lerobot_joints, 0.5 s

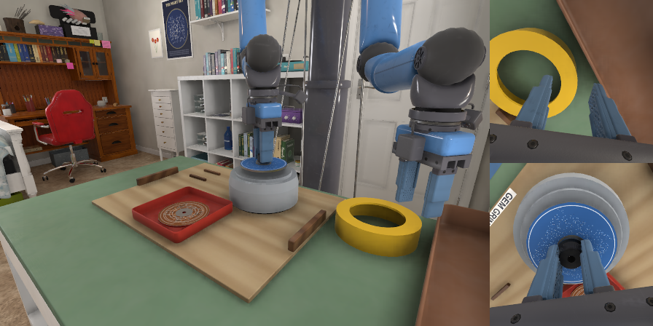R joints -42 19 76 0 -96 73, 430 104 123, 0 0 -100, 51 86 0, 25. L joints 31 7 88 0 -95 -69, 423 420 95, 0 -1 -100, 62 79 0, 46. Torso joints 818. Base. Camera 905 463 295, -71 -63 -31, -65 76 -2
{"right_j1.pos": -42.4, "right_j2.pos": 19.3, "right_j3.pos": 76.3, "right_j4.pos": 0.1, "right_j5.pos": -95.5, "right_j6.pos": 72.7, "right_grip.pos": 27, "left_j1.pos": 31.1, "left_j2.pos": 6.9, "left_j3.pos": 88.2, "left_j4.pos": 0.3, "left_j5.pos": -95.2, "left_j6.pos": -69.1, "left_grip.pos": 49, "t1.pos": 818.4, "forward.pos": 0.0, "left.pos": 0.0, "turn_left.pos": 0.0}

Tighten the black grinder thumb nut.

{"right_j1.pos": -42.4, "right_j2.pos": 19.4, "right_j3.pos": 76.0, "right_j4.pos": 0.0, "right_j5.pos": -95.5, "right_j6.pos": 135.9, "right_grip.pos": 0, "left_j1.pos": 31.1, "left_j2.pos": 7.0, "left_j3.pos": 88.1, "left_j4.pos": 0.3, "left_j5.pos": -95.2, "left_j6.pos": -69.1, "left_grip.pos": 49, "t1.pos": 818.3, "forward.pos": 0.1, "left.pos": -0.1, "turn_left.pos": 0.0}
